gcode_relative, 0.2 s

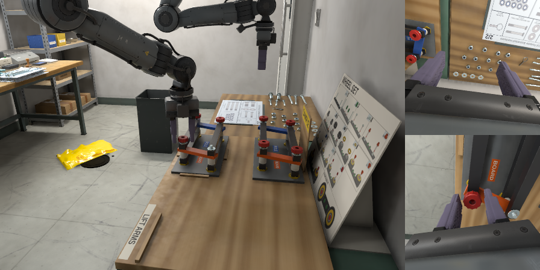R 73 -139 894, 0 0 -100, 95 32 0, 42. L 292 262 1049, 0 0 -100, 0 100 0, 94. Base. Camera 298 -998 1267, -17 91 -38, 98 19 -1

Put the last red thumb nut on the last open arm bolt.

G4 P0
